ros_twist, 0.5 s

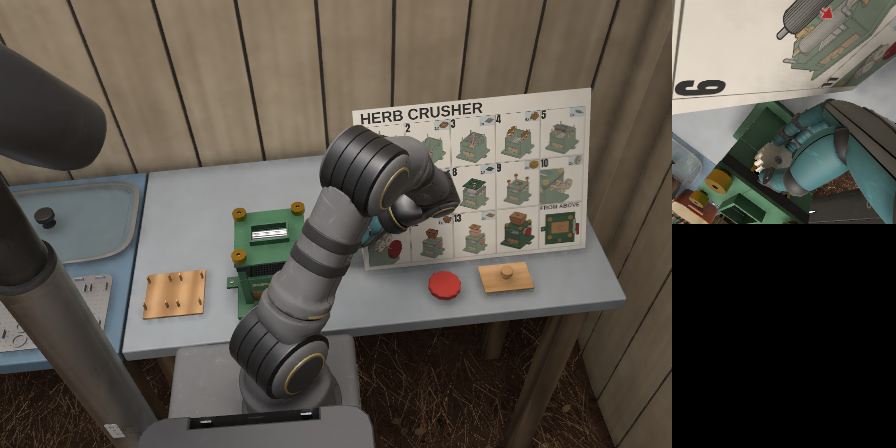R 372 -70 102, 12 99 -1, 1 -1 -100, 25, tips 12 18 104, 19 55 105, 3 57 105. Base. Camera -373 -85 956, 66 0 -75, -6 -100 -5

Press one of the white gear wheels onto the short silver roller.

twist: {linear: {x: 0.001, y: 0.012, z: 0.000}, angular: {x: 0.00, y: 0.00, z: 0.00}}
gripper: {position: 0.010}
thumb: {thumb_x: 0.000, thumb_y: 0.000, thumb_z: 0.000}
index: {index_x: 0.000, index_y: 0.000, index_z: 0.000}
middle: {middle_x: 0.000, middle_y: -0.002, middle_z: 0.000}
cmd_vel: {linear: {x: 0.000, y: 0.000}, angular: {z: 0.000}}
